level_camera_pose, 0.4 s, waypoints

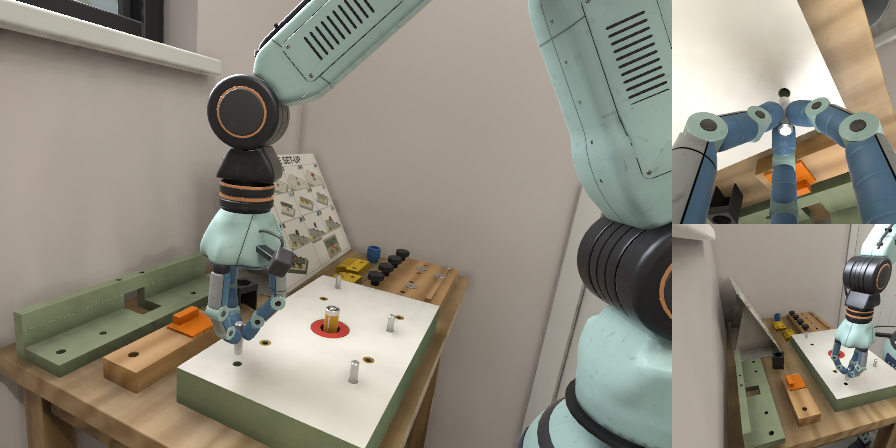R -91 245 440, 0 100 0, -100 0 -9, 4, tips 0 -9 146, 9 5 146, -9 5 146. Base. Camera 312, 2 23 97, 99 -10 0
R477561360500600500400500491004t500500500i500500500m500500500 B500500500

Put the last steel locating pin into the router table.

R477562360500600500400500491000t500512493i484490490m516492490
